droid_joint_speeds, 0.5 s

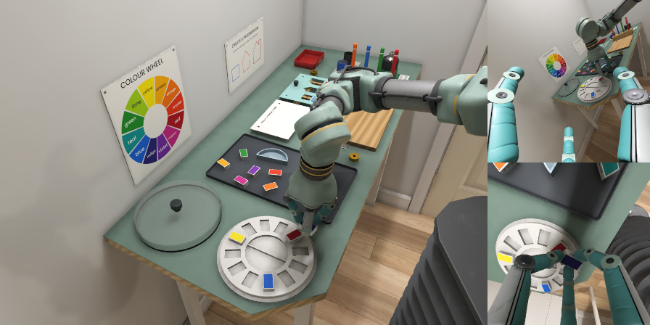R joints 57 54 -59 132 -153 132 64, 375 -249 868, 5 0 -100, -75 66 -4, 20, tips 0 -17 145, 16 9 145, -16 9 146. L joints 22 40 -7 125 -92 68 -147, 425 107 1051, 23 -97 -7, -97 -22 -4, 142, tips 0 82 147, 71 -41 147, -71 -41 147. Torso joints 328. Base. Camera 476 229 1460, 4 -75 -66, -100 0 -6

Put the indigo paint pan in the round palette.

[0.34, -0.35, -0.45, -0.28, 0.15, -0.30, 0.83, 0.96, 0.000, 0.000, 0.000, 0.000, 0.000, 0.000, 0.000, 0.000, 0.000, 0.00, 0.00, 0.00, 0.01, 0.00, 0.00, 0.01, 0.00, 0.000, 0.000, 0.000, 0.000, 0.000, 0.000, 0.000, 0.000, 0.000, -0.001, 0.000, 0.000, 0.000]
